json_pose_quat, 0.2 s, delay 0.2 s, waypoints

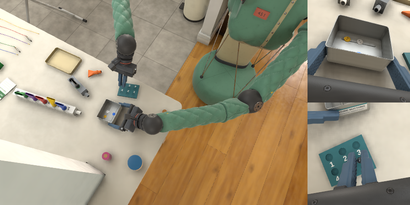R 676 -567 48, 50 -1 -87, -2 -100 0, 9. L 824 -534 23, -2 -91 -42, -100 2 0, 100. Camera 1034 -248 937, -34 -14 -93, -36 93 -1
{"right": {"position": [0.676, -0.567, 0.048], "rotation": [0.004, 0.966, -0.008, 0.259], "gripper": 0.009}, "left": {"position": [0.824, -0.534, 0.023], "rotation": [0.386, 0.591, -0.600, 0.376], "gripper": 0.100}}

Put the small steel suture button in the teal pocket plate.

{"right": {"position": [0.676, -0.569, 0.038], "rotation": [0.002, 0.966, -0.009, 0.259], "gripper": 0.008}, "left": {"position": [0.823, -0.536, 0.023], "rotation": [0.384, 0.591, -0.600, 0.377], "gripper": 0.096}}
